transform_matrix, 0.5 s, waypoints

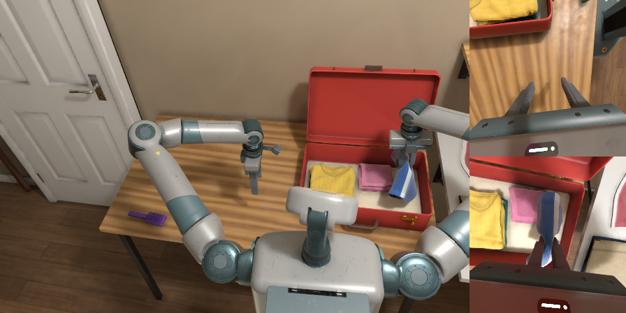R 574 -321 929, -1 -7 -100, -8 -99 7, 19. L 494 208 912, 0 1 -100, -100 3 0, 70. Base. Camera -443 27 2050, 67 18 -72, 14 -98 -11
right matrix: 0.997 -0.081 -0.008 0.574 -0.081 -0.994 -0.072 -0.321 -0.002 0.073 -0.997 0.929; gripper: 0.019
left matrix: -0.029 -1.000 0.000 0.494 -1.000 0.029 0.005 0.208 -0.005 0.000 -1.000 0.912; gripper: 0.070
base: 0.000 0.000 0.000

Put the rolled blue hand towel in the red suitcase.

right matrix: 0.996 -0.085 -0.011 0.575 -0.086 -0.989 -0.118 -0.335 -0.001 0.119 -0.993 0.870; gripper: 0.016
